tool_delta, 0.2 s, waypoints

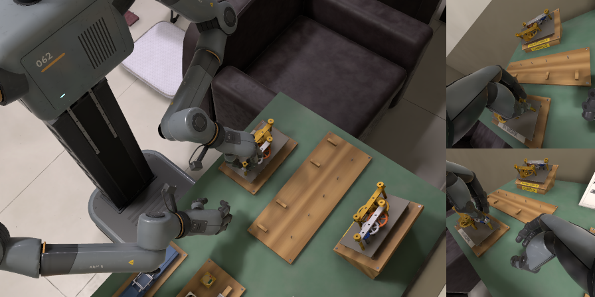R -102 1095 420, 7 74 67, 95 16 -28, 30, tips 17 23 123, 26 70 125, 6 70 125, -15 71 121. L -16 1053 514, 8 100 -1, -100 8 -5, 7, tips 17 -35 123, 24 -57 124, 6 -59 124, -14 -43 56. Base. Camera 1158, -6 88 47, 100 7 0

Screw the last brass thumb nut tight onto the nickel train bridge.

R500500500500500500501t500500500i500500500m500499500r500500500 L500500507500500501493t501488496i500505498m500507497r500500500 B500500500
